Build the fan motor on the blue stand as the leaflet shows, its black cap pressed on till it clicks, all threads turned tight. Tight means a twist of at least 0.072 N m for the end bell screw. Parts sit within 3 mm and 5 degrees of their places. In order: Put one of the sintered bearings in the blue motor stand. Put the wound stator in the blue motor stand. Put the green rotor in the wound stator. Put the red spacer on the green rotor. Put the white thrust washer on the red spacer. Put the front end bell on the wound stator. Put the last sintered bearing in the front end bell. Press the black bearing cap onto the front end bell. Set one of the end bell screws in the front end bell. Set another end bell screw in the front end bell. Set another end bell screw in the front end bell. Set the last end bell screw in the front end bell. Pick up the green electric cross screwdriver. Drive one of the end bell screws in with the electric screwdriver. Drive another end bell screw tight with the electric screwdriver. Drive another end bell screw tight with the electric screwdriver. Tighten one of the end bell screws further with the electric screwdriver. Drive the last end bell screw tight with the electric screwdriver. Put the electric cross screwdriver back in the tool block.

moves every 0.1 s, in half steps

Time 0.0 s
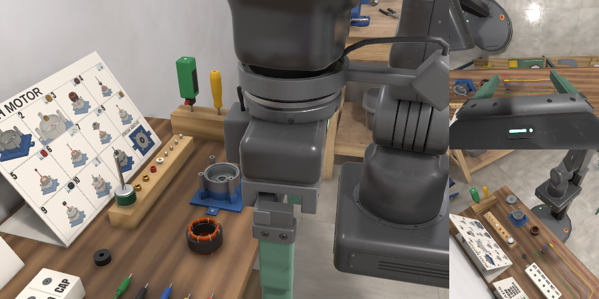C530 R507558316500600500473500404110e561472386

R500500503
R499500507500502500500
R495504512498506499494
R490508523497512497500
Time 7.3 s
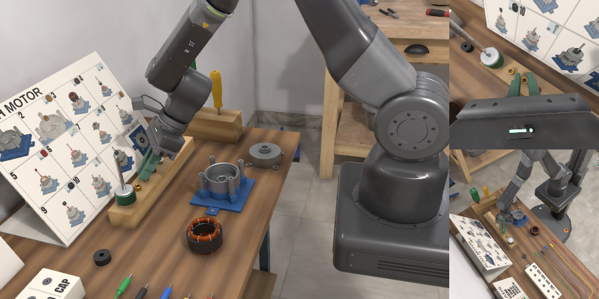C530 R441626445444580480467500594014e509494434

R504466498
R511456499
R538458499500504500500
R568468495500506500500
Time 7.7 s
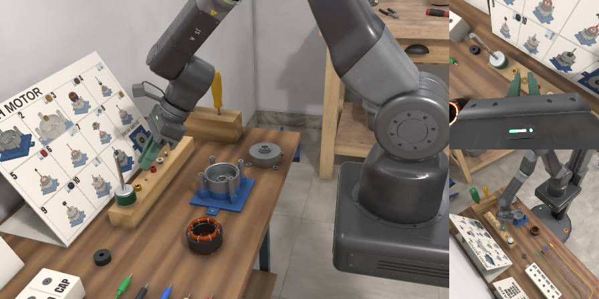C530 R445618445443580481468500595014e516488431

R589482492500506500500
R597490491500506500500
R599492493500508500500
R600494491500508500500
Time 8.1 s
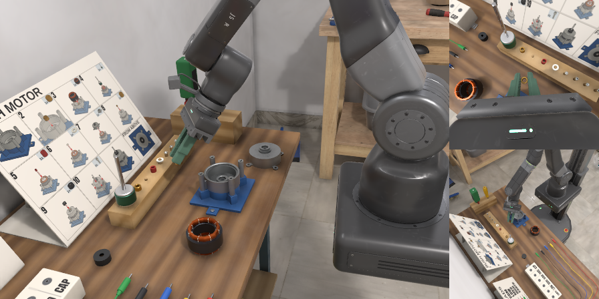C530 R465615443442580484473500596014e528482430

R600496491500506500500
R592502492500506500500
R568518495
R541532496498504499500
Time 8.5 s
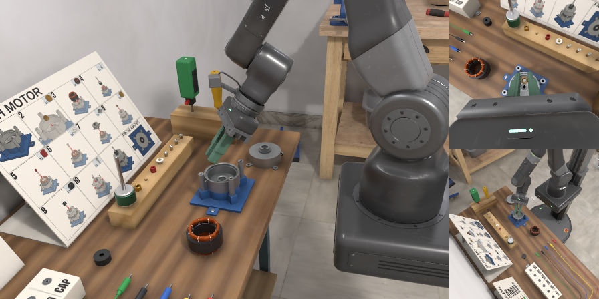C530 R483616442441580487478499597014e537479432

R517532499498502499500
R507524498
R503512500
hold
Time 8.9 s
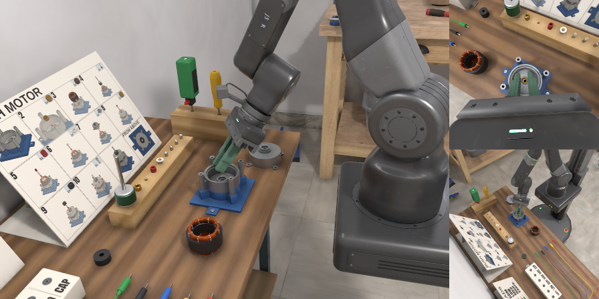C530 R485622442441580487478500598014e533482438

hold
hold
R498508499
R498518499
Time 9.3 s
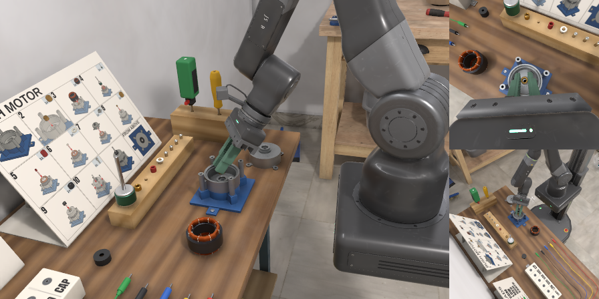C530 R485623442441580487478500598014e532482438

R500522500
R503520500
R503516500
R501512498
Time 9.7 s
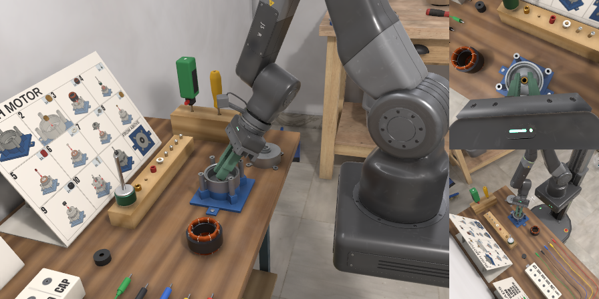C530 R485627442441580487478500598014e528486443

hold
hold
hold
R501498498500500500510
hold
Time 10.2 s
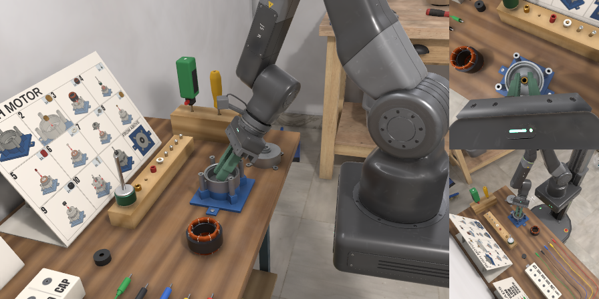C530 R485628442441580487478500598014e527486444

hold
hold
hold
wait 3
R501492498
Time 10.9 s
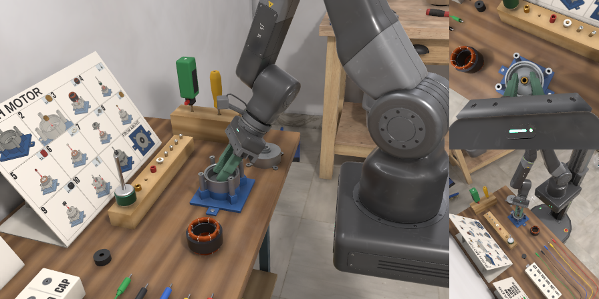C530 R485628442441580487478500598024e527486444

R501478498
R501458498
R500444494502498501512
R495448478502488501500
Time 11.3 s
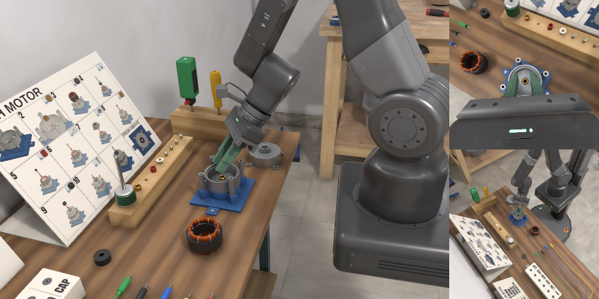C530 R485620441441580487478500597024e534480436

R491460458501476498528
R489478446500468497500
R490492438501464498540
R488500437500464500522
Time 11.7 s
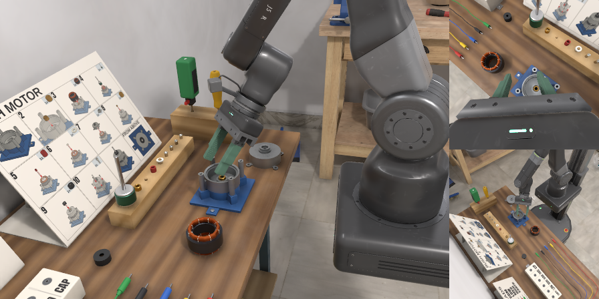C530 R483614431446581475457500590064e537477427

R488502437500464500512
R488502440501464498500
R490502438501464498506
R490502438500464500500
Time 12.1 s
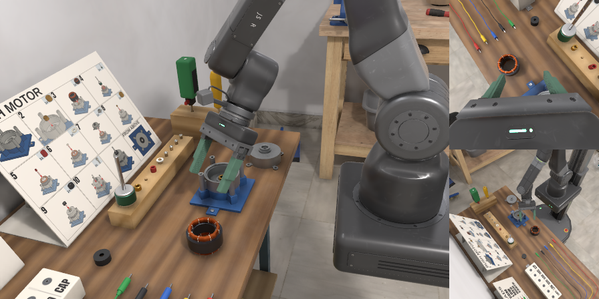C530 R480615418455581462435499576082e533478422

R491502440500464500509
R493504441500464500500
R493508444500466500500
R492518451500470500500
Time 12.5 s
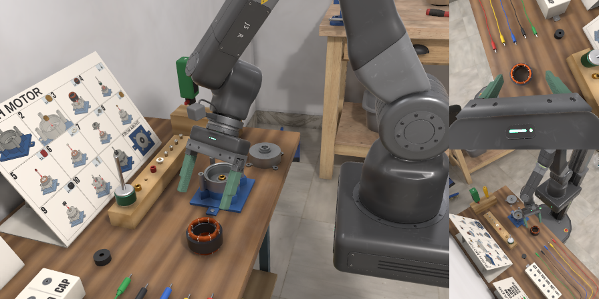C530 R478616405467581452417499556091e527480418

R494526461501476498500
R497526476498486499500
R501520490
R503512500500498500500
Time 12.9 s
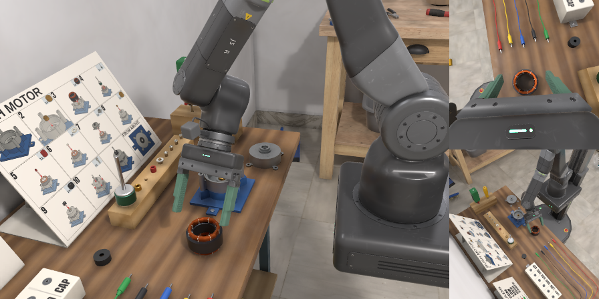C530 R477622399473582449411500546091e519484417

hold
hold
hold
R500508500
R502522501
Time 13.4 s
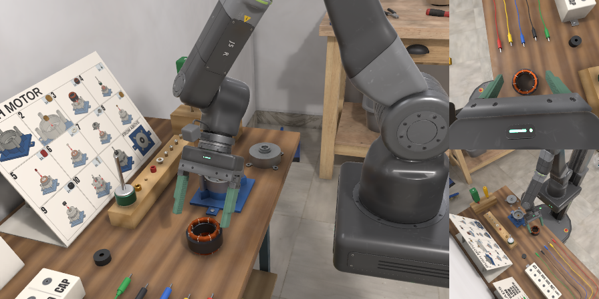C530 R477623399474582449411500546091e518485417

R502538501
R502546501
R500540500
R501526498
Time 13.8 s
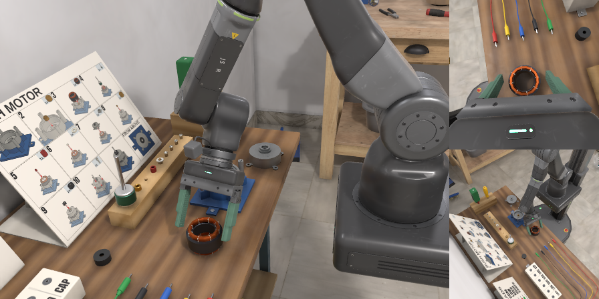C530 R477631400474582449411500546091e509491420

hold
R503502500
hold
R502500501500502500460
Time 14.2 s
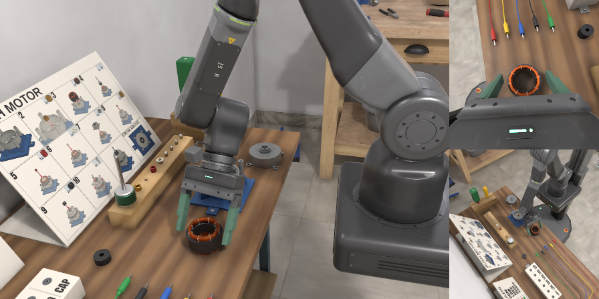C530 R477633400474582449411500546091e507492420

R502498501500502500460
R503498500500500500460
hold
R501500498500500500460
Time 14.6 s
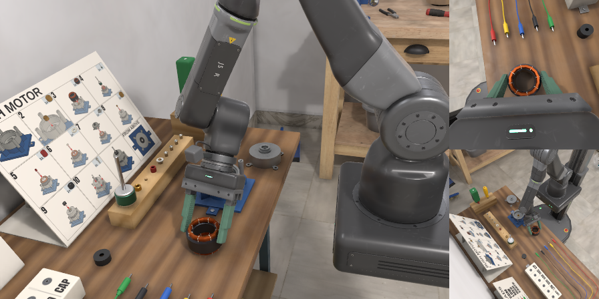C530 R477633400473582449411500546070e507492420

R501500498500500500490
R501500498500500500490
R501500498500500500490
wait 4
R500490500
R502476501
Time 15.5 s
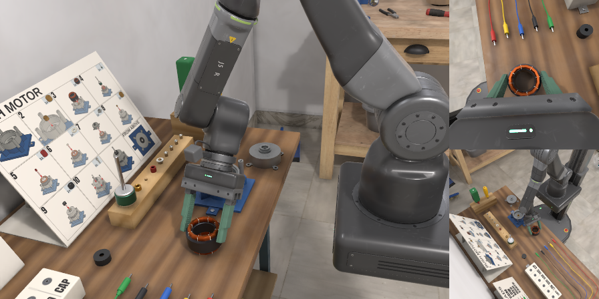C530 R477632400474582449411500546070e508492420

R502456504
R505438510
R509418526499502502500
R512408545499506502500
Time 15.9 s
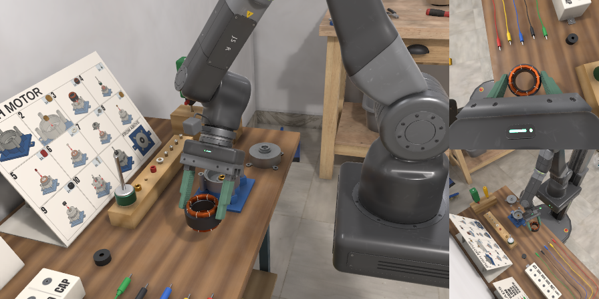C530 R478618404473582449412500547070e521483418

R514408560500506500500
R515420571500506500500
R518448587500506500500
R522478600500506500500
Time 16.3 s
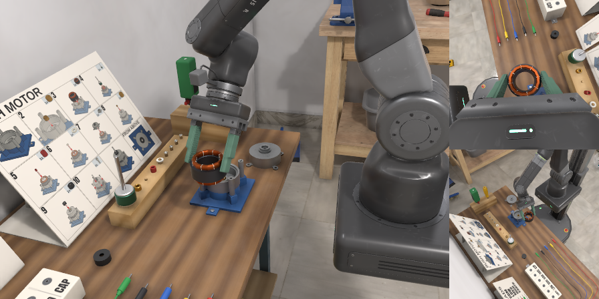C530 R482604420471582450414500551070e538476420

R522498606500506500500
R522508600500506500500
R517526578502504501500
R512542547502504501500
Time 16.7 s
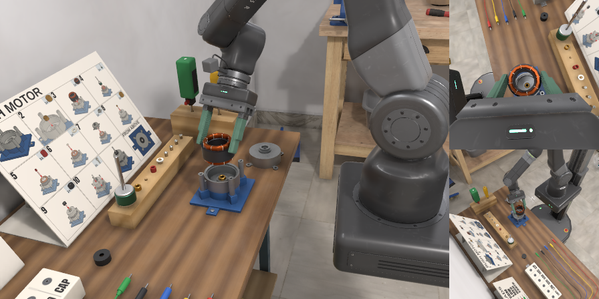C530 R486608439469582452416500554070e537478430

R506540521500502500500
R503528505
R502512501
hold
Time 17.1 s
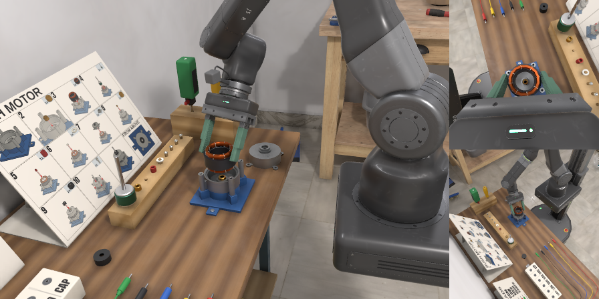C530 R486614440469582452416500555070e531482436

hold
hold
R501504498
R501514498
R501522498
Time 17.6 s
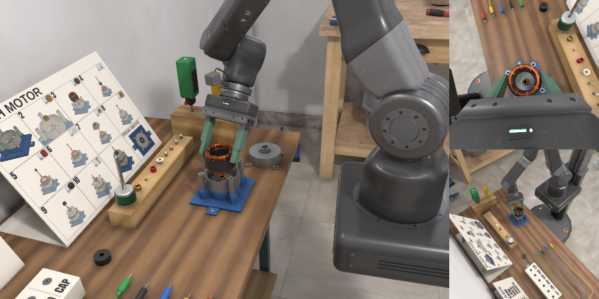C530 R486615440469582452416500555070e530483437

R503526497
R504520498
R503514500
R501508498
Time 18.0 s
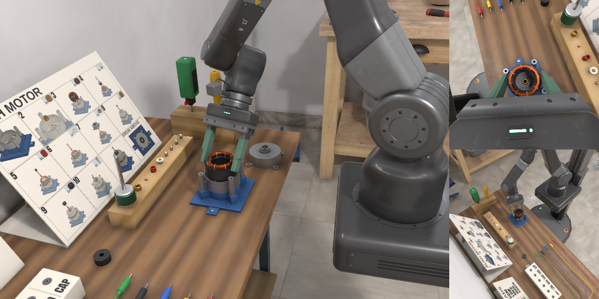C530 R486621440469582452416500555070e526485440

R501506498
hold
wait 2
R501500498500500500510
R501500498500500500509
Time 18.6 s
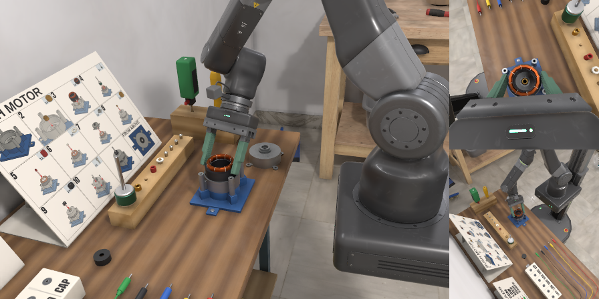C530 R486622440468582452416500555070e525486441

hold
hold
hold
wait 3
R501488498
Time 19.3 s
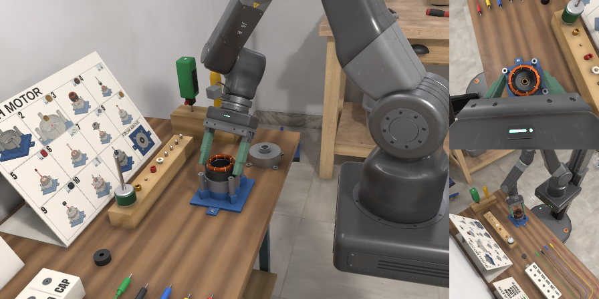C530 R486622440469582452416500555079e525486441

R501474498
R497454497500502500500
R487440494500506500481
R452446485499518502500
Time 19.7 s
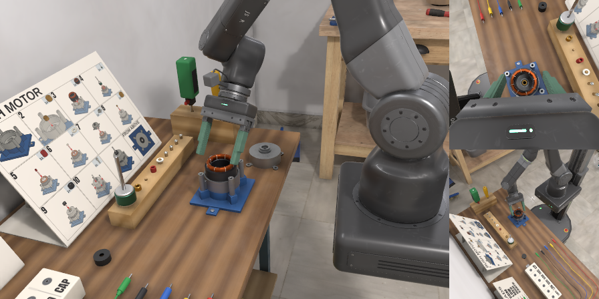C530 R485613440468582452417500556079e531482435

R417462474499530502467
R397476469499538502500
R396482471497540503471
R399486471499538504500
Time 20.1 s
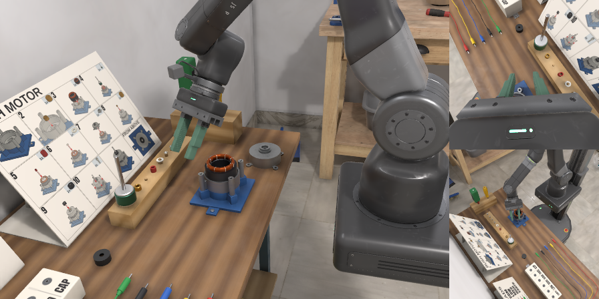C530 R465607434456581461434500575037e530480427

R401486470499538504495
R412488474500534503500
R429492481499528502500
R452498488499520502500
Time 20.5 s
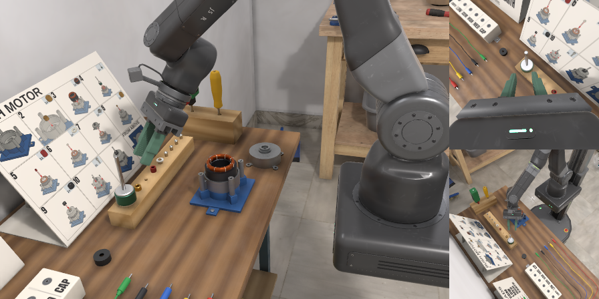C530 R446605429447580472454500589032e525481421

R471502494500512503500
R487500497
hold
R503498500
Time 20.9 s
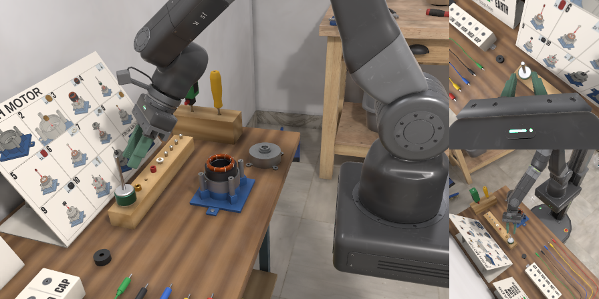C530 R442605428445580475459500591032e523482419

hold
hold
hold
R495506496
R488516492
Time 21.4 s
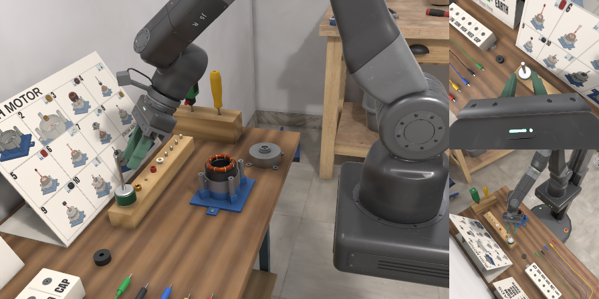C530 R441607428445580475459500591032e523482419

R478530489
R471538485
R474532488
R484520491
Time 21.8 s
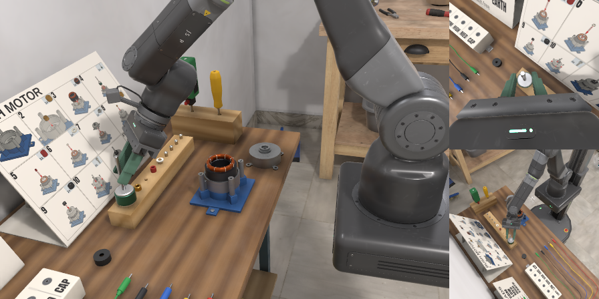C530 R435614425445580475459500591032e515487420

R494508495
hold
hold
R502498501500500500468
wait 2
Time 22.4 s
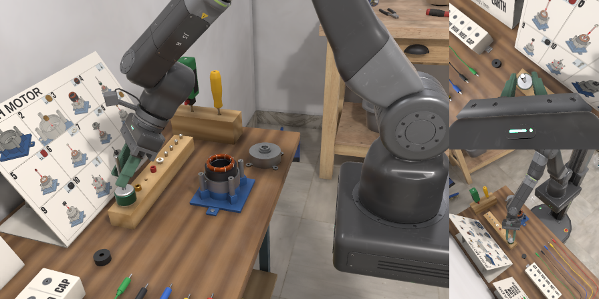C530 R434614425445580475459500591032e513488420

hold
hold
hold
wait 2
R501490498
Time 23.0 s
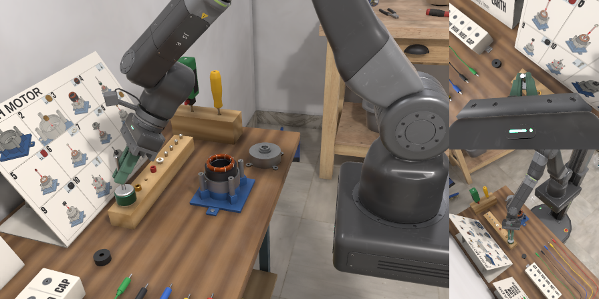C530 R435614425445580475459500591007e513488420

R501476498
R503456500
R504442501
R513434503500502500500
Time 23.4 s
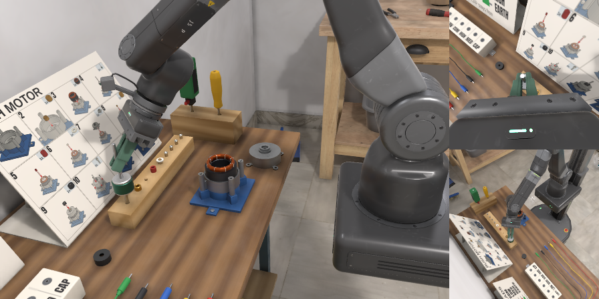C530 R435605425445580475459500591007e519484418

R528432508500504500500
R552434516499506502500
R574438524499508502500
R592450531500508500500
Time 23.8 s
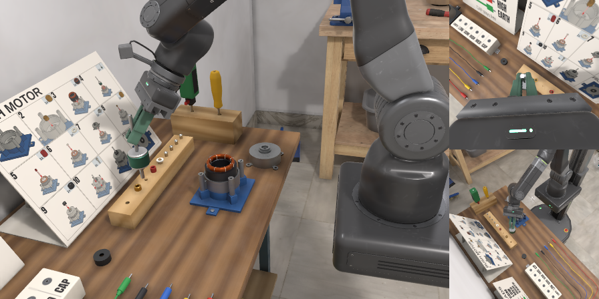C530 R447592429444579478463500593007e535477416

R600466534500510500500
R605482535500510500500
R608490535500512500500
R608496535500512500500
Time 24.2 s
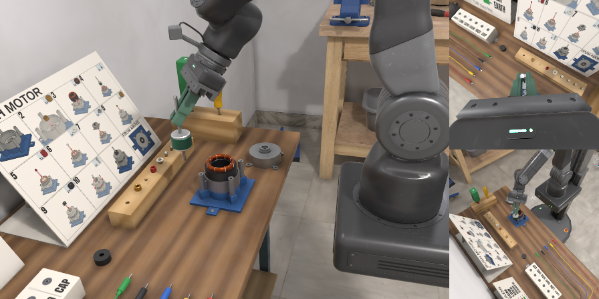C530 R469588436442579482471500596007e554471414

R602502532500512500500
R583518526500510500500
R560534520501508498500
R531544510
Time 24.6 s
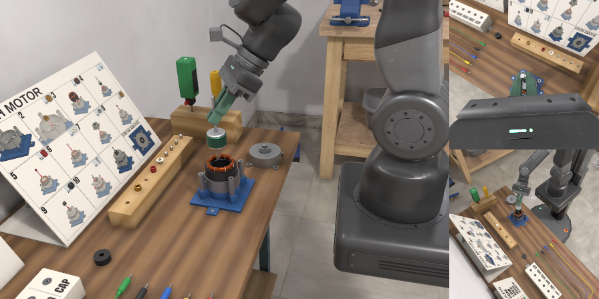C530 R485593442441580487478500597007e562470413

R510544503
R502536501
R500526500
R501512498
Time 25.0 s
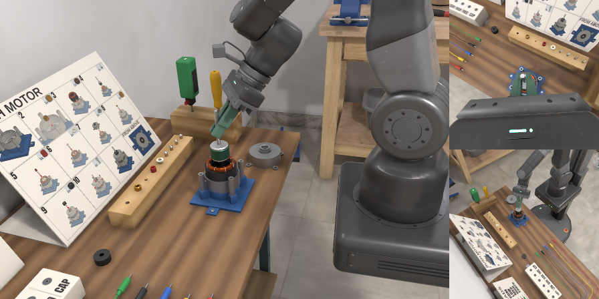C530 R485601442441580487478500597007e554472418

hold
hold
R501504498
R501514498
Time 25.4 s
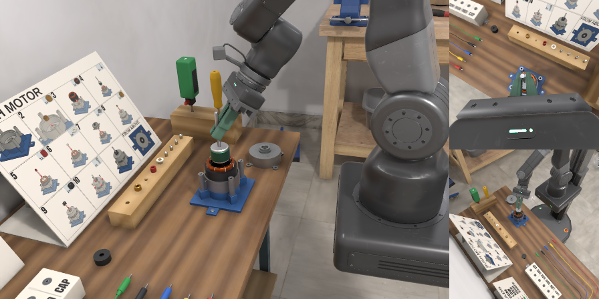C530 R485602442441580487478500597007e553472419

R500520500
R500520500
R501518498
R503516497
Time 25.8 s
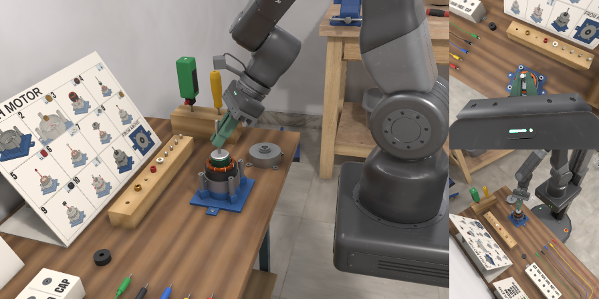C530 R485607442441580487478500597007e548473422

R503514500
R503514500
R501516498
R501514498
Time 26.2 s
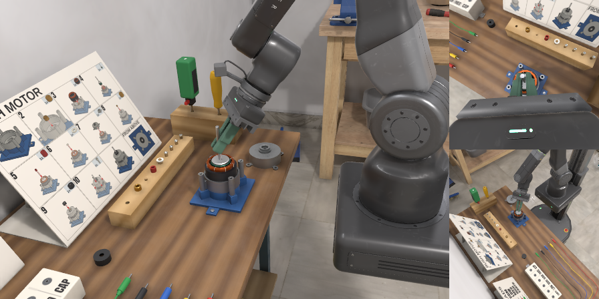C530 R485610442441580487478500598007e544475426

R501514498
R501510498
hold
R503500500499500502500
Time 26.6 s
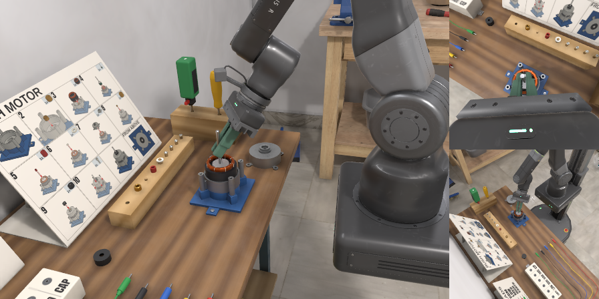C530 R485612442441580487478500597007e542476428

hold
hold
R500498497500500500517
hold
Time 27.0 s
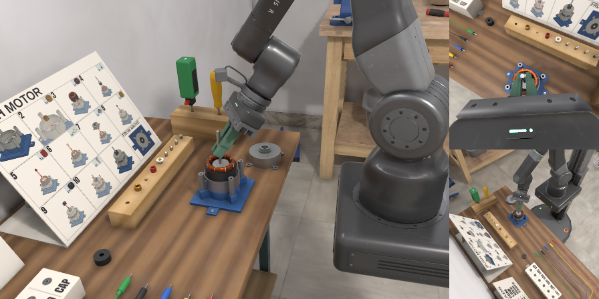C530 R485613442441580487478500598007e542476429

R501498498
hold
hold
hold
R500500500
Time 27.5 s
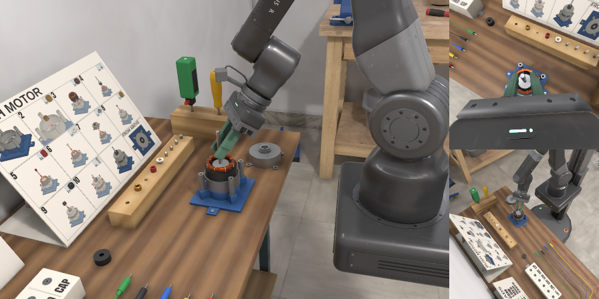C530 R485612442441580486478500598024e542476428

hold
hold
hold
R501490498
R501478498
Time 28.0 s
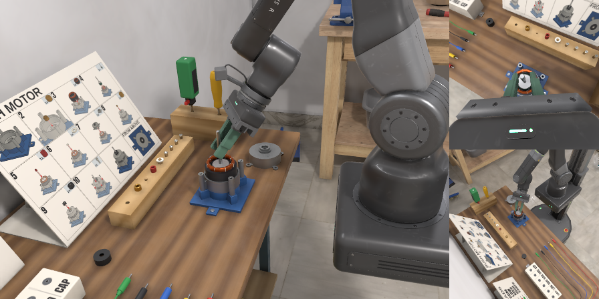C530 R485611442441580486478500598024e542476428

R501458498
R501440498
R498424499
R490424502
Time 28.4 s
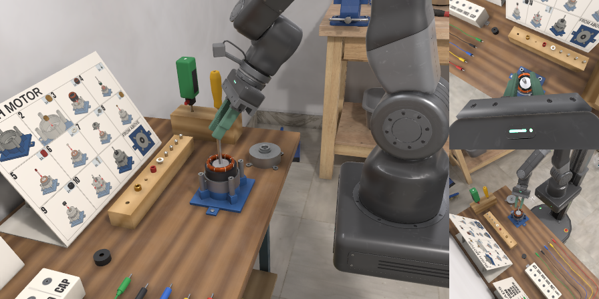C530 R485598442441579486478500597024e555472418

R458454512
R422492523500502500500
R403518530
R401528529
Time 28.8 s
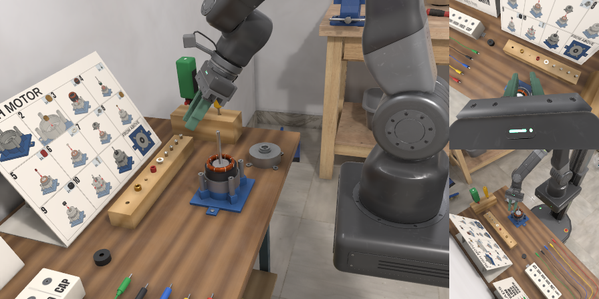C530 R469597447441580487478501598024e549473419

R407538528502502501500
R411548526
R422560523500502500500
R435570520500502500500
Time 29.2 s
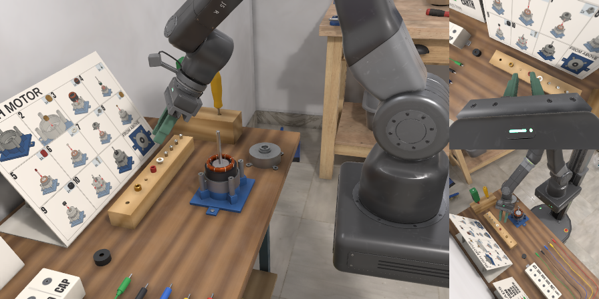C530 R451608452442580487479501598024e529481428

R453570515
R471560509
R489542504
R497526500
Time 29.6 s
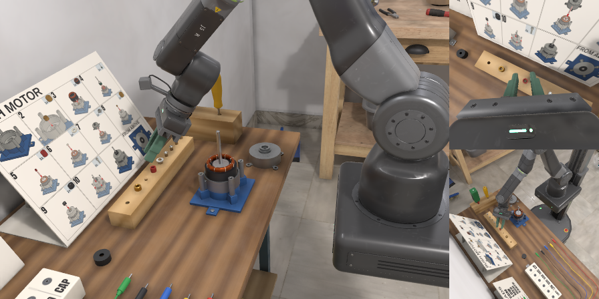C530 R445620454441580488480500598024e516489434

R500512500
hold
hold
hold
R501506498
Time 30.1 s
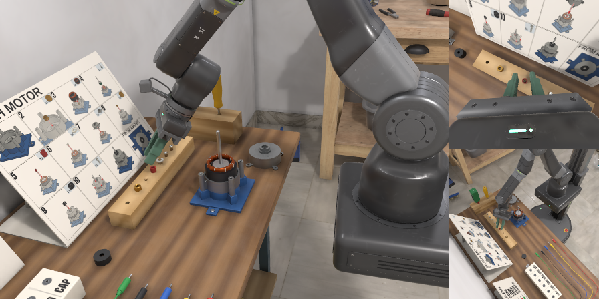C530 R445621454441580488480500598024e515490435

R501514498
R501520498
R501522498
R503522500
